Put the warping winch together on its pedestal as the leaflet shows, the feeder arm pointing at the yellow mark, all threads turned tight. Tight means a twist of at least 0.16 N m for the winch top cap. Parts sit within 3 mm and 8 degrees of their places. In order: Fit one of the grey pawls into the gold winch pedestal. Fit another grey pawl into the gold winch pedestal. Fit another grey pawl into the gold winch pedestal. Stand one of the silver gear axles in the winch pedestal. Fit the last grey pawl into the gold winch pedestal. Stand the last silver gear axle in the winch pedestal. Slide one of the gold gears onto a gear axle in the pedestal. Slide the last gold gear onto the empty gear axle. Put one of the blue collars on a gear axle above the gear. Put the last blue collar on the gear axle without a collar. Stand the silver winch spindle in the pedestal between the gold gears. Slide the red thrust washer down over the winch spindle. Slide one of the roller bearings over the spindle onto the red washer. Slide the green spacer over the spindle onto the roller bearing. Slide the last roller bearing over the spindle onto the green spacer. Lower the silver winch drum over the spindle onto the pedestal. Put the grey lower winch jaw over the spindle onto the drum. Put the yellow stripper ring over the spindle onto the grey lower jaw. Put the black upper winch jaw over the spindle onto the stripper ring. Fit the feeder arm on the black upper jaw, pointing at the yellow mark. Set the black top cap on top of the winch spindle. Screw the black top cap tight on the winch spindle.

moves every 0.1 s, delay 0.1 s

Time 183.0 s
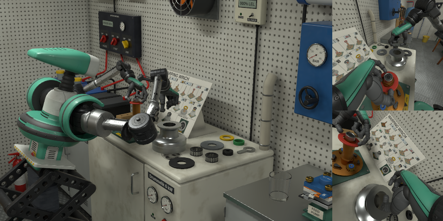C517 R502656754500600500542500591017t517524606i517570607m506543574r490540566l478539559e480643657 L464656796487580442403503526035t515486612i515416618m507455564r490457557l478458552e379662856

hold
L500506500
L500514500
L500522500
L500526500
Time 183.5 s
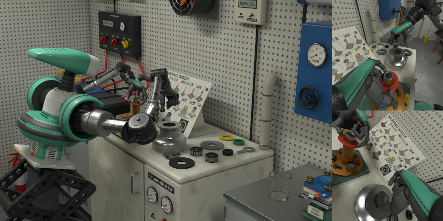C517 R502656754500600500542500591017t517524606i517570607m506543574r490540566l478539559e480643657 L464659796487580442403502526035t515486612i515416618m507455564r490457557l478458552e378663855

L500529500
L500530500
L500527500
L500525500
L500519500
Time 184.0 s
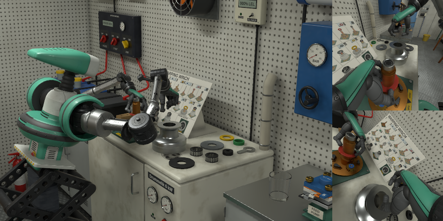C517 R502656754500600500542500591017t517524606i517570607m506543574r490540566l478539559e480643657 L464673796486580442403502526035t515486612i515416618m507455564r490457557l478458552e374670855

L500514500
L500506500
hold
hold
hold
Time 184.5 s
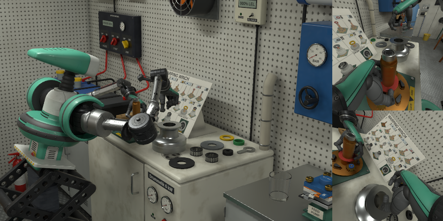C517 R502656754500600500542500591017t517524606i517570607m506543574r490540566l478539559e480643657 L464679796486580442403502526035t515486612i515416618m507455564r490457557l478458552e372672854

Rt501498504i500504506m500500504
Rt501488513i501515515m499505522
Rt502475517i504527516m499528543
Rt498469511i506528509m500552543
Rt498477503i502518501m501551525
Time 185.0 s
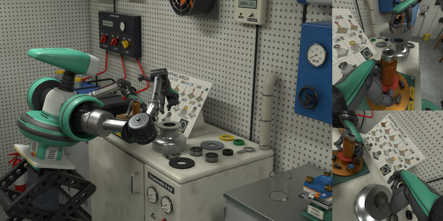C517 R502656754500600500542500591042t518511620i518588623m505550601r490540566l478539559e480643657 L464679796486580442403502526035t515486612i515416618m507455564r490457557l478458552e372672854

Rt497489499i503506499m501535506
Rt499496499i502501500m501516500
hold
Rt500499500
hold
